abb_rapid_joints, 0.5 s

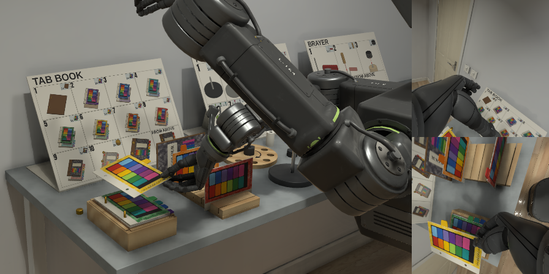R joints 84 12 -94 100 -133 70 43, 549 112 134, 71 65 -29, 0 -40 -92, 0, tips 14 38 104, 18 46 105, 4 45 105, -10 39 102, -23 41 92. L joints 135 25 -105 89 -110 69 -38, 628 49 490, 66 -54 -53, -63 -77 0, 81, tips 13 10 103, 18 -89 104, 3 -90 105, -11 -90 102, -24 -88 86. Torso joints 706. Base. Camera -226 922 643, 60 -72 -35, -76 -65 4
T_ROB_R: MoveAbsJ [84.2,12.0,-93.5,99.7,-132.6,69.8,43.1], vmax, fine, tool0;
T_ROB_R: g_MoveTo 0.0;
T_ROB_R: Set_thumb [14.3,38.0,103.7];
T_ROB_R: Set_index [18.4,46.4,105.4];
T_ROB_R: Set_middle [4.3,44.6,105.5];
T_ROB_R: Set_ring [-10.5,39.4,102.4];
T_ROB_R: Set_little [-23.2,41.1,91.9];
T_ROB_L: MoveAbsJ [134.6,24.6,-105.1,88.9,-110.5,68.9,-38.5], vmax, fine, tool0;
T_ROB_L: g_MoveTo 80.6;
T_ROB_L: Set_thumb [12.7,10.3,103.3];
T_ROB_L: Set_index [17.7,-89.0,104.3];
T_ROB_L: Set_middle [3.3,-89.5,105.3];
T_ROB_L: Set_ring [-10.5,-90.1,102.1];
T_ROB_L: Set_little [-23.6,-87.9,85.7];
Set_torso [706.5];
Set_base [0.0,0.0,0.0];

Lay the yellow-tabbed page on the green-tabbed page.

T_ROB_R: MoveAbsJ [79.2,10.4,-93.8,97.0,-136.4,68.1,49.4], vmax, fine, tool0;
T_ROB_R: Set_thumb [15.3,68.0,84.7];
T_ROB_R: Set_index [16.0,25.6,94.2];
T_ROB_R: Set_middle [4.2,33.4,99.3];
T_ROB_R: Set_little [-22.7,40.8,91.8];
